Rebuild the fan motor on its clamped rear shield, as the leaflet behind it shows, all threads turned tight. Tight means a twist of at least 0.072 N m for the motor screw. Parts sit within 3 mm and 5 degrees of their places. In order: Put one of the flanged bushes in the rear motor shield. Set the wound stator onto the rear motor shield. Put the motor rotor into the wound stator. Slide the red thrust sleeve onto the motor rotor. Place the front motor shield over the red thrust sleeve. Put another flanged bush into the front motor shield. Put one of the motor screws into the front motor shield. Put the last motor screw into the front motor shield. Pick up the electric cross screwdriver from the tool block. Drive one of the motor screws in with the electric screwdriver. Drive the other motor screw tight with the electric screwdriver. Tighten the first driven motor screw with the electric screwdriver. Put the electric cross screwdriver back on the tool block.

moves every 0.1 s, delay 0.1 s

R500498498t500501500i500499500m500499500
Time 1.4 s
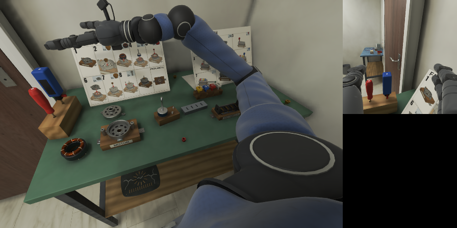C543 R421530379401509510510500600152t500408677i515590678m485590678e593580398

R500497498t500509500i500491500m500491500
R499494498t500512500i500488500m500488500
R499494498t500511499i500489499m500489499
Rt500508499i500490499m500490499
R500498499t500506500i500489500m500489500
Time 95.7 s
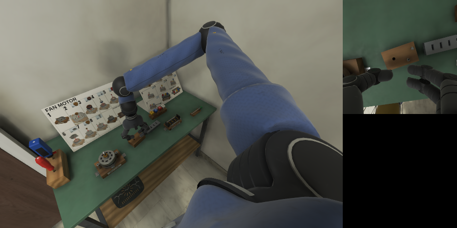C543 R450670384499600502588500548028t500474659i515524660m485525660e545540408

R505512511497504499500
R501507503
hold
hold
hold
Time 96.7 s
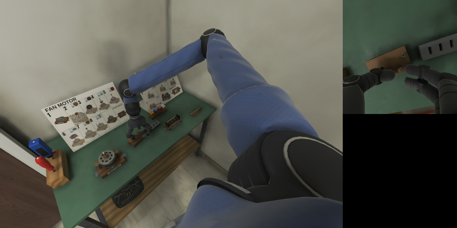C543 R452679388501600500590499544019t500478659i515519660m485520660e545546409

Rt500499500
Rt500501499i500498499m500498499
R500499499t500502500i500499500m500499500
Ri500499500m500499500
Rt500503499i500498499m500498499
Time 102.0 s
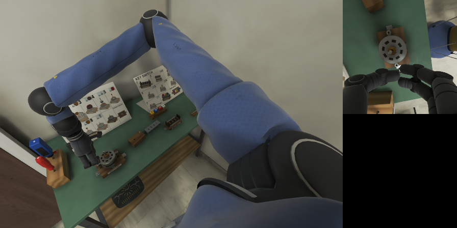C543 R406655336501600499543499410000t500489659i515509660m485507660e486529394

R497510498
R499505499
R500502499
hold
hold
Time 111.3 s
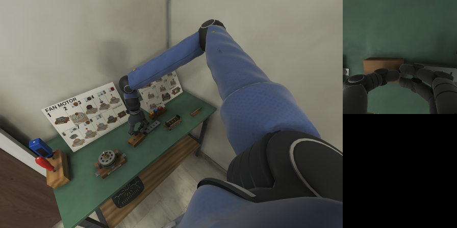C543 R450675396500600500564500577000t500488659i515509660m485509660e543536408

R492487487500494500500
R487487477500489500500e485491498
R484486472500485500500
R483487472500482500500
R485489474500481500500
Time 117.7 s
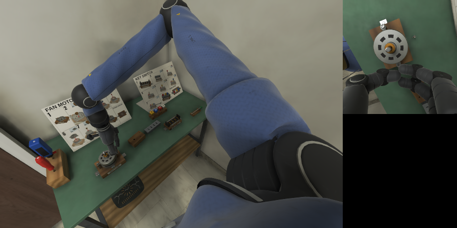C543 R425661356499600505468495595000t500491658i515507660m485507660e505521400

hold
R499493501500503500500
R498488503500507500500t500499500i500501500m500501500
R497487508501515501500t500494500i500506500m500506500
R495489514501523502500t500491500i500511500m500511500e508499502
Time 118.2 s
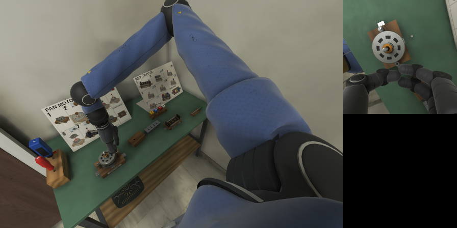C543 R425658359499600506479494598000t500489658i515508660m485508660e507519400

R494490516501528503500t500491500i500510500m500510500e510500503
R494491516501530503500e509502503
R494492514501531503500
R493492512501531504500
R492493510500530504500
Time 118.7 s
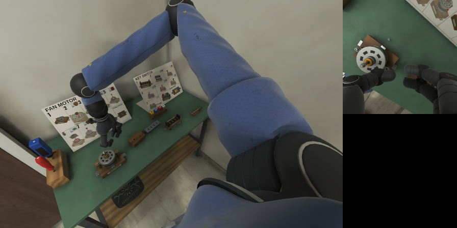C543 R421654367497600508534494594015t500480658i515518660m485518660e511520401

R491493507500530505500
R490495503500530505500e502506502
R489496501500531505500e498506501
R488496499499531505500e497509501
R489497497498530505500e499510502
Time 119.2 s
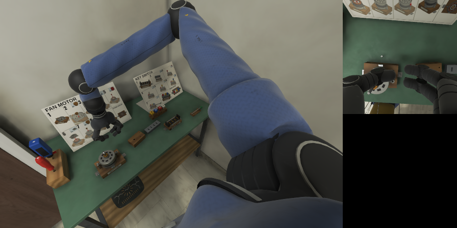C543 R416652370493599510580500561016t500480658i515518660m485518660e511523402

R490498495498530505500
R490498495498530505500
R491499494497530505500
R491498494497530505500
R491499494497530505500e498509501
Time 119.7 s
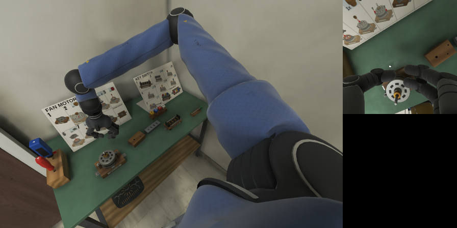C543 R411652368489599510599510509016t500480658i515518660m485518660e510529403

R491499494497531505500
R491499494496530504500
R492499494496530504500
R492500494496530504500
R491501494495530503500
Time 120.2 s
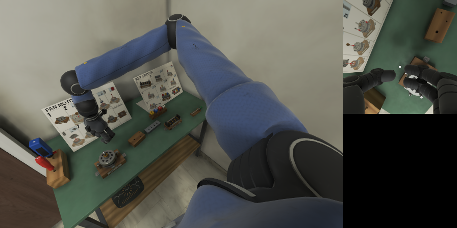C543 R406652366487599509587516453016t500480658i515518660m485518660e508533403

R492502495495530503500e496509500
R492502495495531503500
R492503495495530502500
R492505494495530501500e492510499
R493506495495530501500e489496496
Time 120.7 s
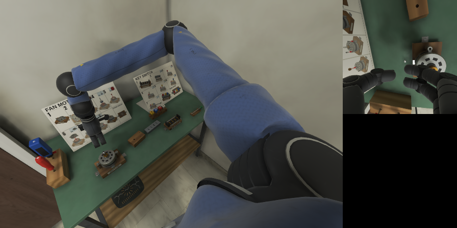C543 R402654364487599507547513413016t500480658i515518660m485518660e504538402

R493506495495531501500e489496496
R494506496495531500500
R496509496495530500500
R496510497496530499500
R497511498496530499500e493513499
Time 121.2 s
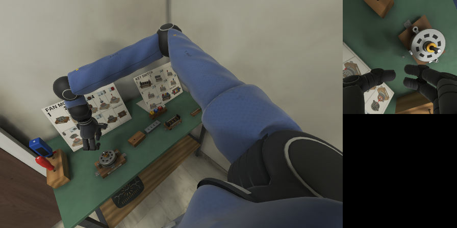C543 R399659362490599505493504400016t500480658i515518660m485518660e499541401

R497512498496531498500e489498496
R499513498496531498500e490498496
R499513498497531498500
R500514499497530498500
R500517499498530498500
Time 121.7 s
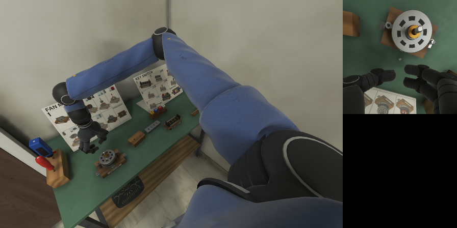C543 R398666362496600502440499420016t500480658i515518660m485518660e495545400

R500519499498530498500e492514497
R499519498498528498500e489502496
R499518499499524498500e490506496
R499515498500516499500
R501516498500508500500
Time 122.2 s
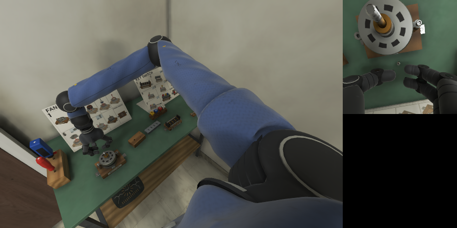C543 R399678362500600500410500456016t500480658i515518660m485518660e491551399

R500506500
R501501499500500500500
hold
hold
hold
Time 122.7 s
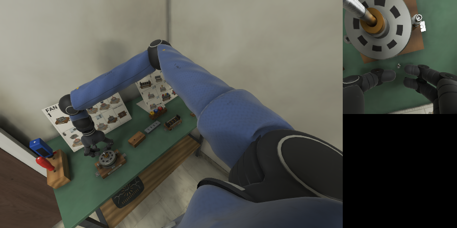C543 R399680362500600500409500458016t500480658i515518660m485518660e491553399

hold
R501506500
R502513500
R502514500
R500510500
R500505499
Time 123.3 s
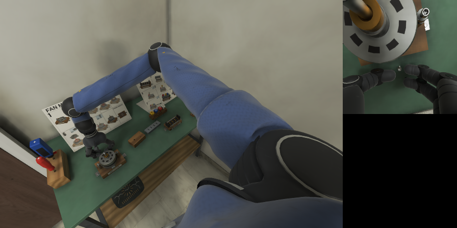C543 R399685362500600500409500458016t500480658i515518660m485518660e491556398

R500501498
hold
hold
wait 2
R500498498
hold
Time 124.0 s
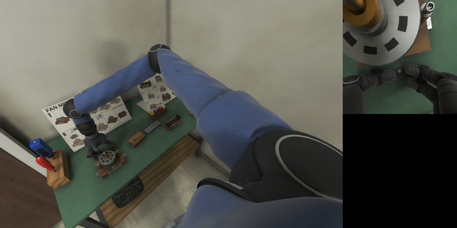C543 R399686362500600500409500458016t500480658i515518660m485518660e491557398

hold
R500499499
Rt500505500i500496500m500496500
Rt500506500
Ri500495500m500495500
Rt500504500i500495500m500495500
Rt500503500i500495500m500495500
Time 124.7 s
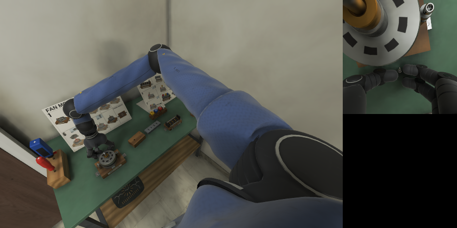C543 R399686362500600500409500458005t500486658i515513660m485514660e491557398

Rt500503500i500495500m500495500
Rt500504500i500495500m500495500
Rt500504500i500497500
R500498499t500500499i500499500m500499500
R500495499t500500499i500499500m500499500
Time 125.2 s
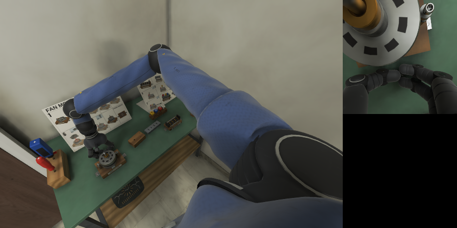C543 R399686362500600500409500458000t500490658i515507660m485507660e491557398

R500492499
R500490498t500501500
R500490498
R500487499
R500485499
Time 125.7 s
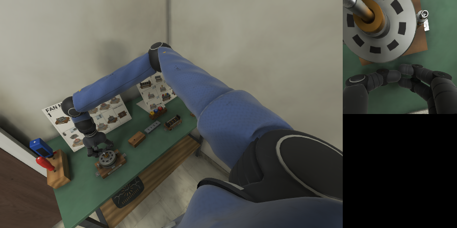C543 R399682362500600500409500458000t500491658i515506660m485507660e492554399

R500484499
R500486498e500489500
R500490498
hold
hold
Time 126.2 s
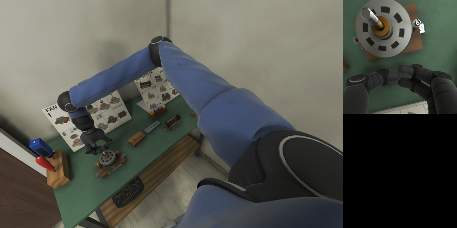C543 R399675362500600500409500458000t500491658i515506660m485507660e492549399

hold
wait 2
Rt500497500i500504500m500504500
Rt500490501i500511500m500511500
Rt500486501i500515500m500515500
Ri500512500
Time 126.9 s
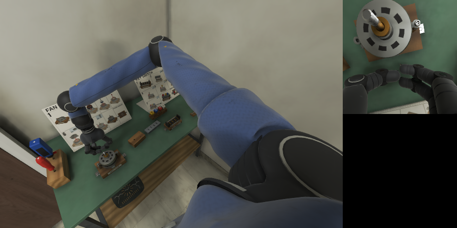C543 R399676362500600500409500458006t500484658i515513660m485513660e492549399

hold
hold
hold
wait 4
R500494500500497500500t500503499i500499500m500499500
R500489502500492500500
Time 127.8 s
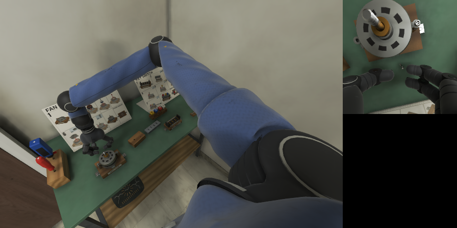C543 R399675362500600500410500457023t500476659i515522660m485522660e492549399

R501487506500484500500t500502500
R503490510501477500500
R504492512501472500500
R503492512500470500500t500499500i500499500m500499500e504484500
R503493511500469500500
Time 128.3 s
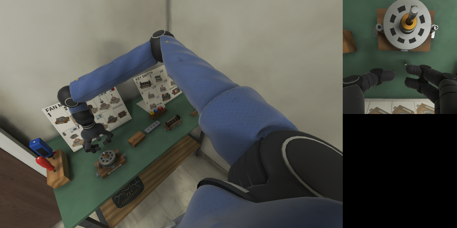C543 R401670367499600500432500426020t500479658i515521660m485521660e494542399

R503493509500469500500
R502493508500469500500
R502494508500469500500
R502495507501469500500e499487498
R502495507501469500500
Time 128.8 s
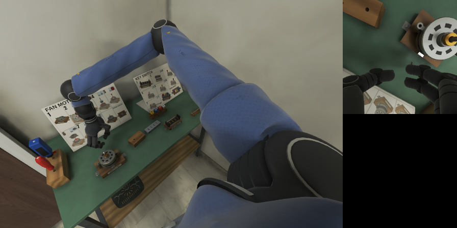C543 R402667373500600500484500401020t500478658i515521660m485520660e496534399

R501494506500469500500
R502495506500469500500
R500496505500469500500e498488497
R499496505500469500500
R496498502500470500500
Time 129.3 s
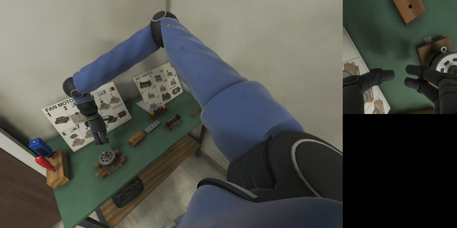C543 R402665376500600500541500409020t500478658i515521660m485520660e495527397

R495501498501469500500
R495502495501469500500
R497503494500469500500e489493494
R499504494500469500500e492492495
R498504493500469501500e492494495
